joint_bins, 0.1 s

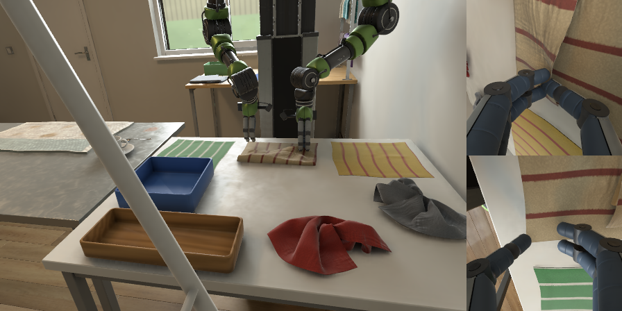R joints -29 -24 94 20 -105 30, 174 -127 37, 0 0 -100, 100 -3 0, 30, tips 0 -24 145, 12 23 147, -12 23 146. L joints -56 -24 92 -1 -69 54, 274 70 35, 64 0 -77, -77 3 -64, 0, tips 0 5 145, 12 -2 146, -12 -3 146. Torso joints 810. Base. Camera 1228 40 451, -88 -21 -42, -19 98 -7

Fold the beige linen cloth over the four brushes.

128 128 128 128 128 128 62 128 128 128 128 128 128 128 128 128 128 128 128 128 128 128 41 128 132 128 128 125 128 128 125 128 128 128 128 128
